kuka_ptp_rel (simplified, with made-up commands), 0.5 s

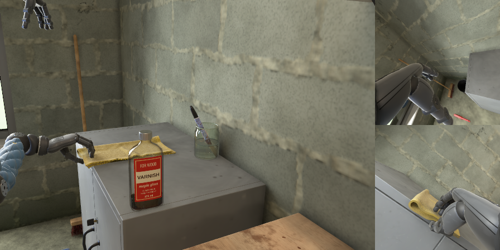R joints -12 14 -28 117 -70 -80 80, 392 -298 9, 45 -46 -77, 54 -55 64, 25, tips 17 26 124, 25 67 125, 6 68 125, -14 66 121. L joints 124 3 -84 77 -97 94 -106, 495 -57 452, 0 0 -100, -100 0 0, 96, tips 17 13 122, 29 -106 123, 6 -107 125, -18 -107 121. Torso joints 451. Camera -504 -958 448, 91 29 -29, 31 -95 2

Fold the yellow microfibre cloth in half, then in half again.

R: PTP_REL {A1 0.11, A2 0.02, A3 0.26, A4 0.98, A5 0.39, A6 -0.16, A7 -1.09}
R: GRIP(6.7)
R: SET_thumb({thumb_x 0.1, thumb_y 6.9, thumb_z 0.1})
R: SET_index({index_x -0.8, index_y -10.2, index_z 0.3})
R: SET_middle({middle_x 0.0, middle_y -7.3, middle_z 0.3})
R: SET_ring({ring_x 0.7, ring_y -8.8, ring_z 0.0})
